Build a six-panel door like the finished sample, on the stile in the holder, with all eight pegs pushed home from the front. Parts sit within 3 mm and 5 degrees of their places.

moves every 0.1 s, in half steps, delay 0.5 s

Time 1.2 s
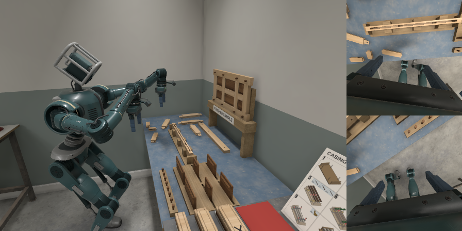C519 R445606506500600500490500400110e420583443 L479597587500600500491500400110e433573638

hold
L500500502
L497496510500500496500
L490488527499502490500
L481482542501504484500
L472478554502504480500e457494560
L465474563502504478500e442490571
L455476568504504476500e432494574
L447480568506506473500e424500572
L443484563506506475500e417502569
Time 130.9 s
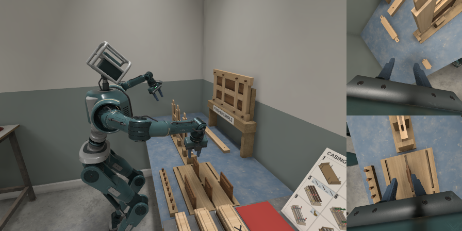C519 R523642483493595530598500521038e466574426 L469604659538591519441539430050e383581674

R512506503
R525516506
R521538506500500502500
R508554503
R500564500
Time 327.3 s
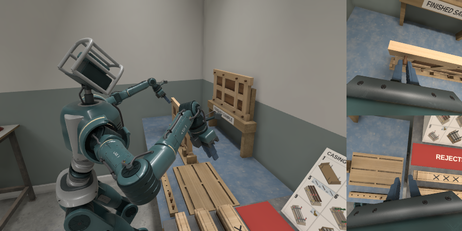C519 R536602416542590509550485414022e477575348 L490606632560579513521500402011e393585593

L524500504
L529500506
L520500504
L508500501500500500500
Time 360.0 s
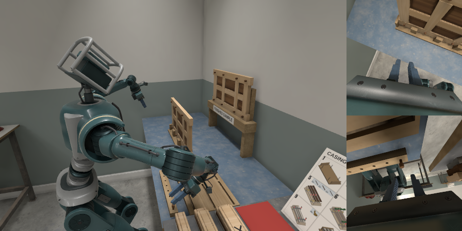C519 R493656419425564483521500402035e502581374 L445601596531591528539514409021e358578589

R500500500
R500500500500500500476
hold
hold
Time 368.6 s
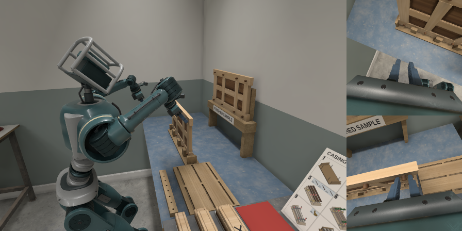C519 R516606523560579513521500402022e495540445 L445601596531591528539514409021e358578589

R416434483500500500540e463456493
R449460488500500500536e478474496
R482486495
hold
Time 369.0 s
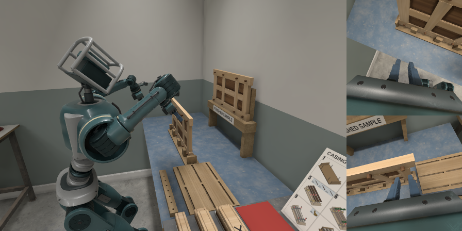C519 R505599521560579513521500402022e491533443 L445601596531591528539514409021e358578589

hold
R500500500
hold
hold
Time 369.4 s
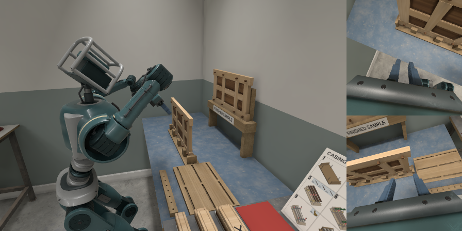C519 R491588517560579513522500402056e486527442 L445601596532591528539514409021e358578589

hold
hold
hold
hold
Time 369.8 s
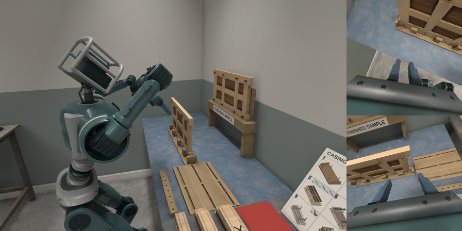C519 R491588518560579513522500402070e486527443 L445601596531591528539514409021e358578589

hold
hold
hold
hold
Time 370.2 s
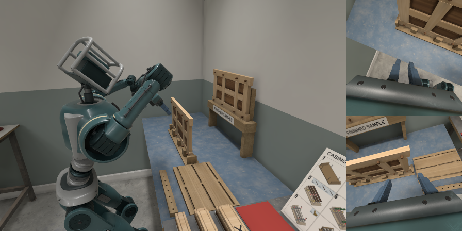C519 R491588518560579513521500402070e486527443 L445601596531591528539514409021e358578589

hold
hold
hold
hold
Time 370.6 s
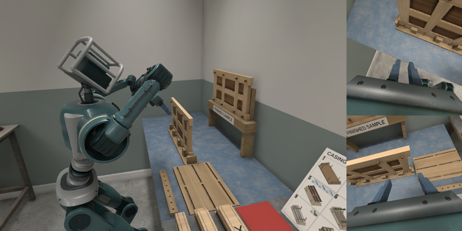C519 R491588518560579513521500402070e486527443 L445601596531591528539514409021e358578589

done
